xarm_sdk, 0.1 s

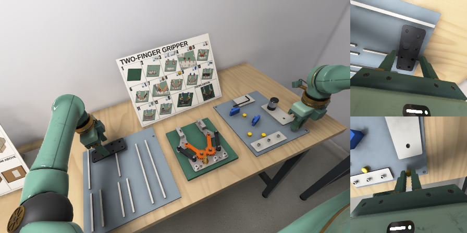R 382 -357 33, 0 -1 -100, -2 -100 1, 14. L 624 336 43, 0 -11 -99, 100 0 0, 64. Base. Camera 161 178 556, 67 -20 -72, -39 -92 -10
right.set_servo_cartesian([381.5, -356.8, 32.6, 179.7, -0.2, -1.0])
right.set_gripper_position(106)
left.set_servo_cartesian([624.3, 335.7, 42.7, 179.9, 6.1, 89.9])
left.set_gripper_position(492)
base.move(0.0, 0.0, 0.0)

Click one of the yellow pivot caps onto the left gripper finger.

right.set_servo_cartesian([388.5, -332.1, 40.1, 179.7, -0.2, -1.0])
right.set_gripper_position(3)
left.set_servo_cartesian([624.4, 336.0, 42.6, 180.0, 6.1, 89.9])
base.move(0.0, 0.2, 0.0)
